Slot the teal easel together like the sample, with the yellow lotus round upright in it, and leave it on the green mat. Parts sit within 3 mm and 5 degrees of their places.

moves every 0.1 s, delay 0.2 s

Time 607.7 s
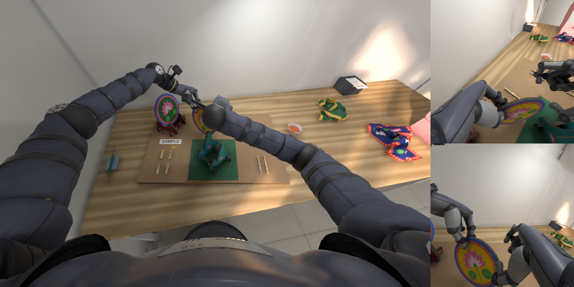C555 R500606364478589539545474586026t516518607i517576608m506544574r490540566l478539560e571594302 L478611378538582456446481418000t514463624i525449626m506446625r490460560l479460554e413563308

R546509487507481509500e575493451 L509444477506506509500
R536508490506485507500e558488457 L511447472508507511500
R525506493505489506500 L512451467509508513500i498516493m499511494r499499499l500499499
R513503496503493504500 L515457460511510515500
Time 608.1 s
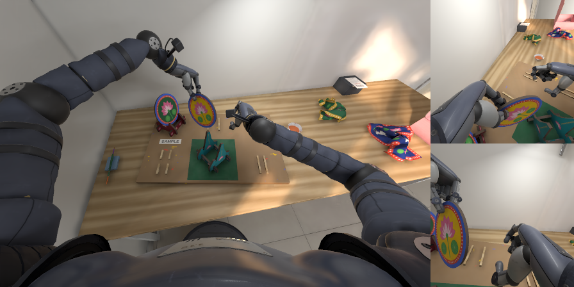C555 R520609358457582539524469592026t516518607i517576608m506544574r490540566l478539560e603594285 L480588370524589462443481420000t514462624i522447626m506447625r490459557l479460552e406549307

L518466454512511518500
R500500500500500500500 L521479448513511520500r500499499l500499499e507464496
L522493446514512520500e513467498
L520516451513511518500e516479502
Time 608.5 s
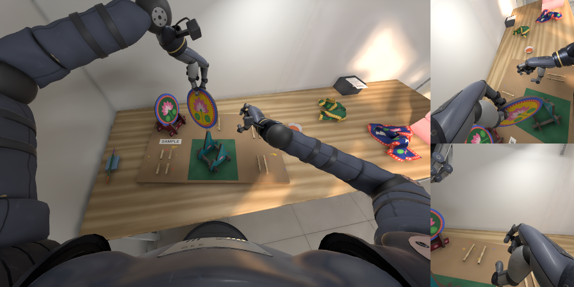C555 R525610357450578538518466593026t516518607i517576608m506544574r490540566l478539560e615591276 L487571352496597477436480426000t514462624i522448626m506447625r490459557l478459551e405533305

L517535460510509515500e520492507
L516544475507507511500e523503511
L516545490504505507500e525511513
L514537500502502504500
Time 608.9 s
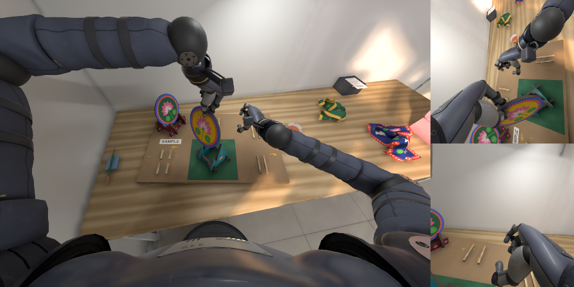C555 R525610357451578538518466592026t516518607i517576608m506544574r490540566l478539560e614591277 L494581334469595498431476432000t514462624i522448626m506447625r490458556l478458551e411524306

L511525505
L506513504
hold
hold
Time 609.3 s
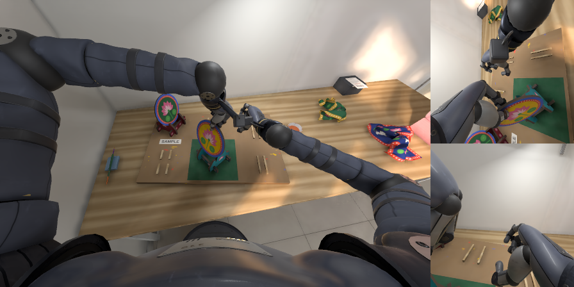C555 R525610357451578538518467592026t516518607i517576608m506544574r490540566l478539560e614591276 L500595334463593501431474433000t514462624i522448626m506447625r490458556l478458551e420528310

R500500500
hold
L501501501500500498500
L502502502500499497500
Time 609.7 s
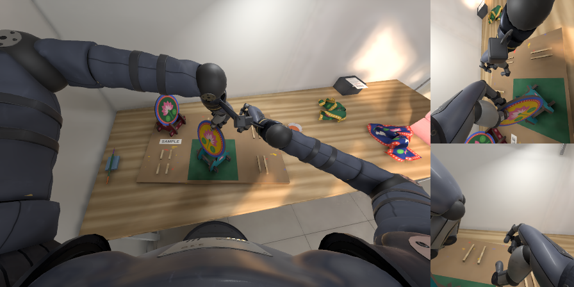C555 R525610357451578538518467592026t516518607i517576608m506544574r490540566l478539560e614591276 L500595334464593501431474433000t514462624i522448626m506447625r490458556l478458551e421529311

L502503502499499497500
L502503502499499497500
L501506500
L500508499
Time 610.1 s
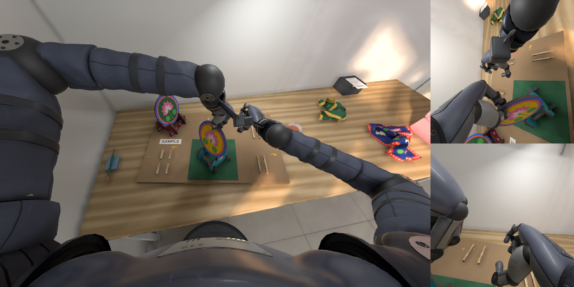C555 R525610357451578538518467592026t516518607i517576608m506544574r490540566l478539560e614591276 L501596335467595500430476432000t514462624i522448626m506447625r490458556l478458551e420531311

L499508498
L498508498
L498508498
L499507498
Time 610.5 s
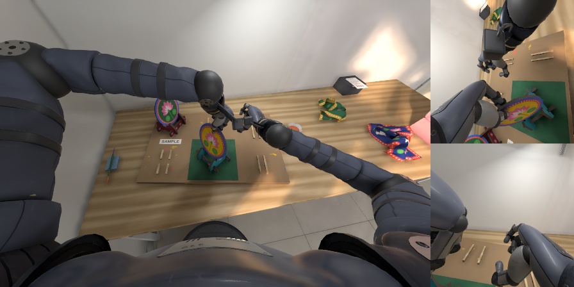C555 R525610357451578538518467592026t516518607i517576608m506544574r490540566l478539560e614591276 L501599334468595500431477432000t514462624i522448626m506447625r490458556l478458551e419533311

L499505499
L499503500
L499502500
hold
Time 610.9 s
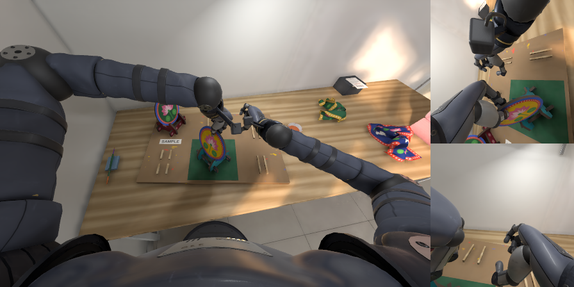C555 R525610357451578538518467592026t516518607i517576608m506544574r490540566l478539560e614591276 L500602334468595500430477432000t514462624i522448626m506447625r490458556l478458551e419535311

hold
Lt503480493i499512495m499508496r500499500
Lt501493498i500504499m500503499
Lt500501500i499499500m500499500r500501500
